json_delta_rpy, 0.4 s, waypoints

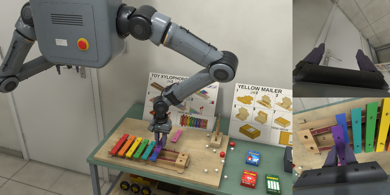R 126 -283 100, 0 0 -100, 0 100 0, 25. L 347 365 313, 39 27 -88, -57 82 0, 94. Base. Camera -972 -651 944, 83 33 -46, 36 -93 -3

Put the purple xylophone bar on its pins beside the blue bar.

{"right": {"position": {"x": -21.4, "y": -26.3, "z": -6.6}, "rotation": {"roll": 0.1, "pitch": -0.2, "yaw": 0.0}, "grip": 0.00}, "left": {"position": {"x": 0.3, "y": 0.4, "z": 0.2}, "rotation": {"roll": 0.1, "pitch": 0.0, "yaw": 0.0}}, "base": {"forward": -0.1, "left": 0.0, "turn_left": 0.0}}
